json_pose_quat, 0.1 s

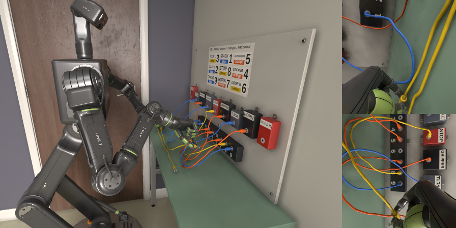R 445 -219 151, 43 -56 -71, 83 56 6, 3, tips 12 33 124, 16 57 125, 7 44 66, -10 42 59, -21 40 53. L 419 343 14, 15 67 -73, -99 11 -10, 1, tips 13 -35 125, 16 -57 126, 7 -44 67, -10 -40 59, -21 -40 54. Base. Camera 176 -890 497, 23 93 -29, 97 -24 2
{"right": {"position": [0.445, -0.219, 0.151], "rotation": [0.348, 0.446, 0.811, -0.153], "gripper": 0.003, "thumb": [0.012, 0.033, 0.124], "index": [0.016, 0.057, 0.125], "middle": [0.007, 0.044, 0.066], "ring": [-0.010, 0.042, 0.059], "little": [-0.021, 0.040, 0.053]}, "left": {"position": [0.419, 0.343, 0.014], "rotation": [0.304, -0.634, 0.679, 0.209], "gripper": 0.001, "thumb": [0.013, -0.035, 0.125], "index": [0.016, -0.057, 0.126], "middle": [0.007, -0.044, 0.067], "ring": [-0.010, -0.040, 0.059], "little": [-0.021, -0.040, 0.054]}, "base": [0.000, 0.000, 0.000]}

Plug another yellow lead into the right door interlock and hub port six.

{"right": {"position": [0.445, -0.218, 0.151], "gripper": 0.000, "thumb": [0.013, 0.039, 0.122], "index": [0.017, 0.050, 0.123]}, "left": {"position": [0.419, 0.343, 0.018], "rotation": [0.304, -0.634, 0.680, 0.209], "gripper": 0.000, "thumb": [0.016, -0.050, 0.120], "index": [0.018, -0.042, 0.121], "middle": [0.007, -0.044, 0.064], "ring": [-0.010, -0.042, 0.058], "little": [-0.021, -0.040, 0.053]}}
